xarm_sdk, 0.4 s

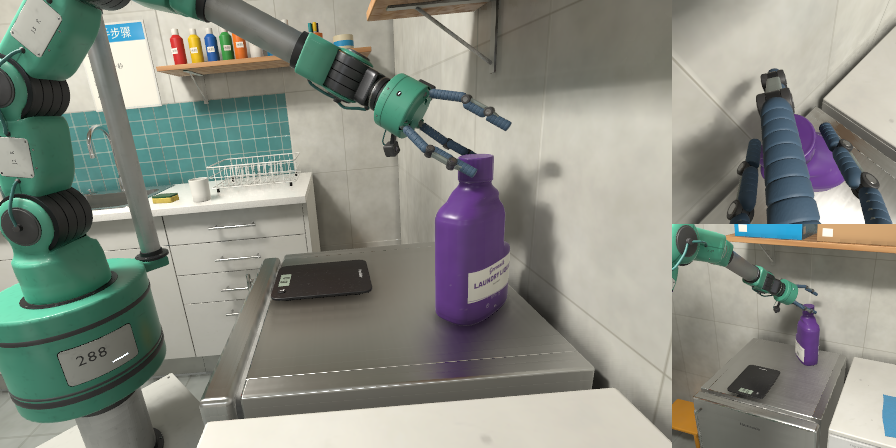R 811 511 293, 85 16 -51, 41 -80 43, 88. Camera 1061 -97 381, -68 67 -30, 72 69 -9
arm.set_servo_cartesian([810.7, 511.4, 293.1, 139.4, -48.2, 59.5])
arm.set_gripper_position(585)

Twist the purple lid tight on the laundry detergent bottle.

arm.set_servo_cartesian([809.6, 515.6, 299.7, 139.7, -48.1, 77.5])
